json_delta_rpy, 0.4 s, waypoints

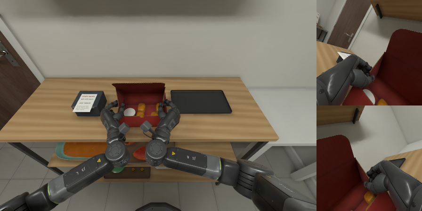R 505 -22 104, 93 28 -23, 35 -88 32, 1, tips 17 38 125, 24 58 126, 6 50 125, -10 43 55, -22 42 51. L 504 166 101, 94 -28 -22, -33 -88 -33, 0, tips 18 -39 124, 25 -57 127, 6 -50 125, -10 -43 56, -22 -42 51. Base. Head 0 46. Camera 82 1 556, 68 0 -74, 0 -100 0

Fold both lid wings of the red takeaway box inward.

{"right": {"position": {"x": -0.5, "y": 4.4, "z": -4.0}, "rotation": {"roll": -0.6, "pitch": 0.1, "yaw": 1.2}, "grip": 0.00, "thumb": {"thumb_x": -1.3, "thumb_y": 12.7, "thumb_z": -4.4}, "index": {"index_x": -1.7, "index_y": -8.9, "index_z": -3.1}, "middle": {"middle_x": 0.1, "middle_y": -2.6, "middle_z": -0.8}, "ring": {"ring_x": -0.5, "ring_y": -0.3, "ring_z": -0.2}, "little": {"little_x": 0.7, "little_y": -0.9, "little_z": 0.8}}, "left": {"position": {"x": 0.7, "y": -5.5, "z": -14.9}, "rotation": {"roll": 0.4, "pitch": 1.5, "yaw": -0.8}, "thumb": {"thumb_x": -1.8, "thumb_y": -12.3, "thumb_z": -5.1}, "index": {"index_x": -2.9, "index_y": 12.8, "index_z": -4.9}, "middle": {"middle_x": 0.0, "middle_y": 4.7, "middle_z": -2.9}, "ring": {"ring_x": -0.2, "ring_y": 0.3, "ring_z": 0.2}, "little": {"little_x": 0.4, "little_y": 0.0, "little_z": -0.1}}, "base": {"forward": 0.0, "left": 0.2, "turn_left": 0.0}, "head": {"pan": -0.2, "tilt": -0.1}}
